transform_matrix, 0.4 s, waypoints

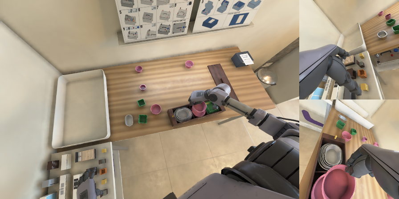R 305 -451 922, -9 -8 -99, 70 70 -12, 0, tips 15 43 123, 21 53 125, 5 51 124, -12 42 56, -28 39 51. L 224 271 1000, 12 0 -99, -99 0 -12, 96, tips 15 12 123, 26 -105 124, 5 -106 125, -16 -106 122, -40 -102 103. Base. Head -31 68. Camera 209 -30 1731, 33 -20 -92, -52 -85 0
right matrix: -0.704 0.705 -0.090 0.305 0.711 0.698 -0.085 -0.451 0.003 -0.124 -0.992 0.922; gripper: 0.000; thumb: 0.015 0.043 0.123; index: 0.021 0.053 0.125; middle: 0.005 0.051 0.124; ring: -0.012 0.042 0.056; little: -0.028 0.039 0.051
left matrix: -0.003 -0.992 0.123 0.224 -1.000 0.003 -0.003 0.271 0.002 -0.123 -0.992 1.000; gripper: 0.096; thumb: 0.015 0.012 0.123; index: 0.026 -0.105 0.124; middle: 0.005 -0.106 0.125; ring: -0.016 -0.106 0.122; little: -0.040 -0.102 0.103
base: 0.000 0.000 0.000
head: -0.548 1.179

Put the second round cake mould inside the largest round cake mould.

right matrix: -0.710 0.697 -0.097 0.289 0.704 0.706 -0.081 -0.463 0.012 -0.126 -0.992 0.916; thumb: 0.021 0.079 0.102; index: 0.019 0.034 0.115; middle: 0.005 0.033 0.113; ring: -0.012 0.042 0.057; little: -0.027 0.039 0.052
left matrix: -0.002 -0.992 0.124 0.224 -1.000 0.002 0.001 0.271 -0.001 -0.124 -0.992 1.000
head: -0.545 1.179
